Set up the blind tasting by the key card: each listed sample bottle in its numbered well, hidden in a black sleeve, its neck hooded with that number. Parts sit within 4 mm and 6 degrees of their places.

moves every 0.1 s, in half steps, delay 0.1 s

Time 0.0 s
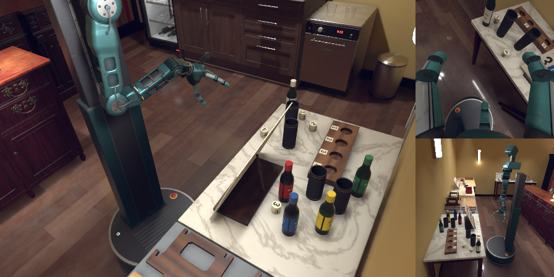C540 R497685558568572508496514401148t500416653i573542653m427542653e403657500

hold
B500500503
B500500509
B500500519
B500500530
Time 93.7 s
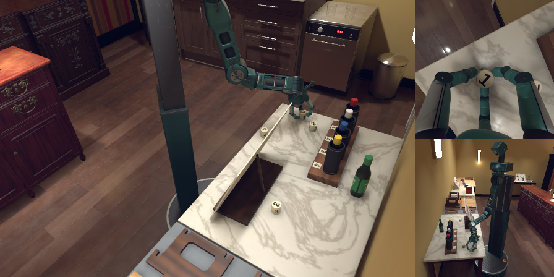C540 R601731563532594507498509400033t500476652i522513653m478512653e520656541

Rt500501499i497498499m503498499
Rt500504498i493496497m507496497
Rt500508496i489494494m511494494
Rt500509496i489494494m511494494
Ri490494495
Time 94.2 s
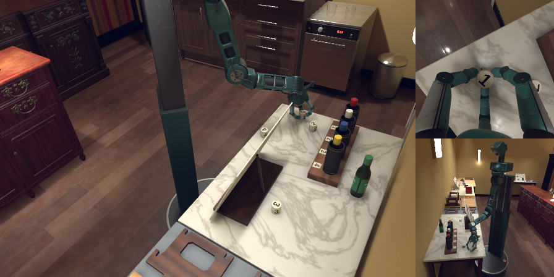C540 R601731563532594507498508400030t500477652i520512652m480512653e520656541

Rt500508497m510494495
hold
hold
R500484500
R503466497500502500500
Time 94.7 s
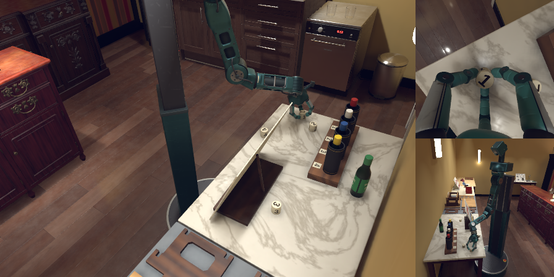C540 R601731563532594507498509400029t500477652i520511652m480511652e520656541

R512444490501506502500
R521426481499508502500
R533412471499510502500
R540406465499510502500
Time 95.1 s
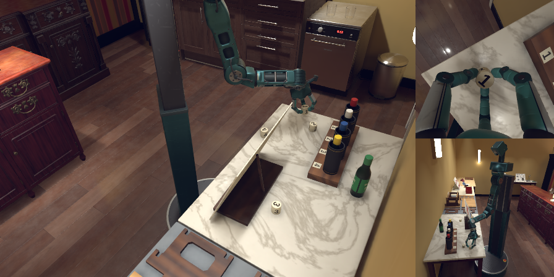C540 R603720561531595506494508401029t500477652i520511652m480511652e519656540

R543404462501510502500
R544404460501508502500
R544402460498508501500
R547402461498508501500
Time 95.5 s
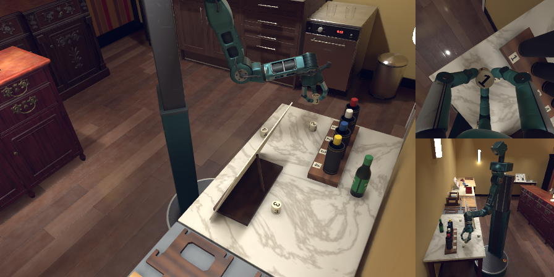C540 R612700554531595504487509401029t500477652i520511652m480511652e526654539

R550406458500510500500
R553412453500510500500
R559422445500510500500
R563436439500512500500
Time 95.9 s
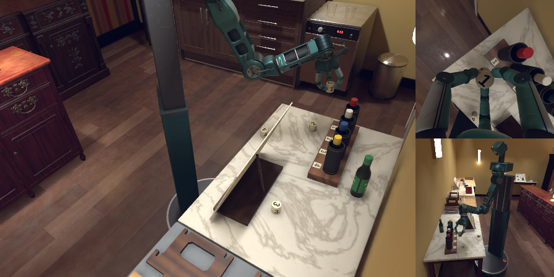C540 R622680544531595502481508402029t500477652i520511652m480511652e539649535

R564464435500514500500
R564492435500516500500
R553516447500514500500
R536528460498512501500
